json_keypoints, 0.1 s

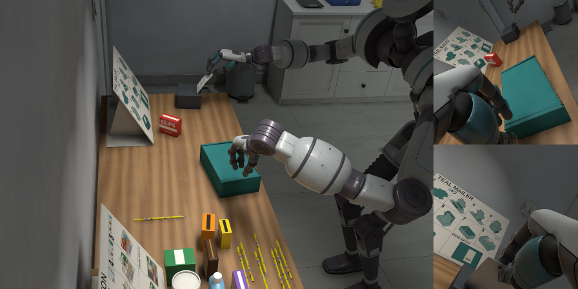R 681 -534 165, 66 -12 -74, 73 -14 67, 0, tips 21 52 153, 30 68 154, 5 67 155. L 747 195 168, 3 -9 -100, -25 96 -9, 20, tips 21 -38 153, 30 -79 155, 6 -78 155. Base. Camera 1209 1432 1147, -23 -79 -56, -97 24 7
{"right": {"points": [601.3, -519.7, 253.6, 673.4, -533.0, 158.1, 687.9, -535.8, 171.5], "thumb": [21.3, 52.3, 153.2], "index": [30.1, 67.8, 154.3], "middle": [5.5, 67.2, 154.5]}, "left": {"points": [743.9, 205.5, 287.1, 741.9, 214.5, 165.7, 752.0, 175.6, 169.4], "thumb": [21.3, -37.5, 153.2], "index": [29.6, -78.5, 154.6], "middle": [5.5, -78.1, 154.8]}, "base": [0.0, 0.0, 0.000]}

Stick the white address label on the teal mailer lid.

{"right": {"points": [594.6, -490.8, 276.4, 667.6, -503.4, 181.4, 682.0, -506.0, 195.0], "thumb": [22.3, 63.5, 149.1], "index": [29.8, 59.8, 151.2], "middle": [5.8, 62.2, 151.8]}, "left": {"points": [743.8, 205.5, 287.1, 741.9, 214.6, 165.8, 751.9, 175.7, 169.4], "thumb": [21.3, -38.3, 153.4], "index": [29.6, -78.5, 154.3]}}
